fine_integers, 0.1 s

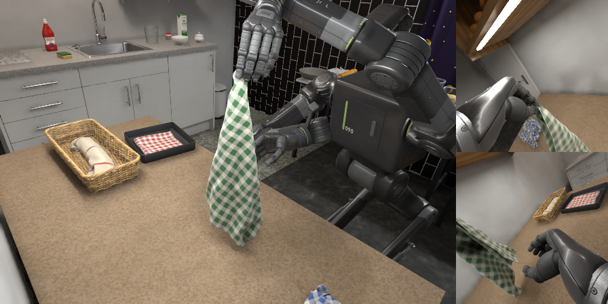R 490 -5 177, 81 50 -30, 53 -85 0, 32, tips 15 23 124, 21 70 126, 4 70 125, -12 71 121, -28 73 109. L 618 77 452, 36 21 -91, -50 -78 -38, 0, tips 14 -40 125, 21 -51 126, 4 -47 125, -12 -47 121, -28 -49 109. Base. Camera 914 572 603, -42 -76 -50, -89 46 4
49011,-546,17660,-22166,-6323,-16186,3189,1451,2305,12422,2139,6994,12554,362,6993,12504,-1240,7101,12131,-2751,7260,10888,61762,7738,45238,-26680,8440,-4120,0,1381,-3960,12546,2075,-5116,12586,419,-4708,12519,-1228,-4682,12139,-2774,-4875,10915,0,0,0

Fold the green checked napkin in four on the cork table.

49006,-547,17667,-22156,-6331,-16188,3180,1463,2283,12424,2137,6998,12552,365,6997,12501,-1238,7105,12127,-2767,7189,10890,61807,7691,45324,-26685,8437,-4123,20,1664,-6174,11697,1965,-3852,12100,465,-4361,12299,-1226,-4733,12114,-2751,-4936,10913,6,21,0
